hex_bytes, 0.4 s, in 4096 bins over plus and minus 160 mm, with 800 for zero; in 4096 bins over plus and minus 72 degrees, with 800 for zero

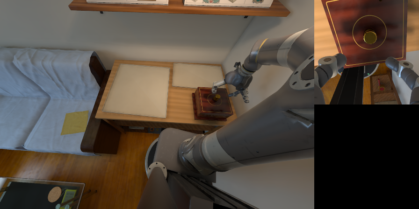R 403 537 352, 0 100 0, 96 0 -28, 70, tips 0 -49 176, 30 125 157, 0 45 176, -30 124 158. Base. Camera 788, 0 89 45, 100 0 0

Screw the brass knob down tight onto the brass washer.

6477707EE80080080089480080F8068008008008008008008007FF7F5800800800
